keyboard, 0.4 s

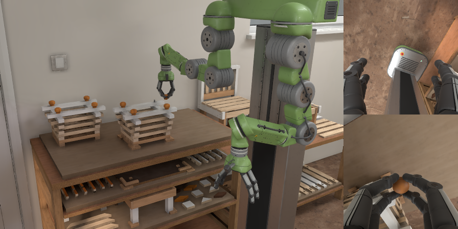R -31 552 1934, -1 100 1, 99 0 14, 5, tips 19 -10 145, 18 11 146, -18 11 146, -18 -9 146. L 242 681 1115, 0 100 0, -77 0 63, 126, tips 18 74 147, 18 -74 147, -18 -74 147, -18 74 147. Base. Camera 770, 0 33 95, 100 -1 0

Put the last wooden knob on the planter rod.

R> a12 r22 s48 q16 x5
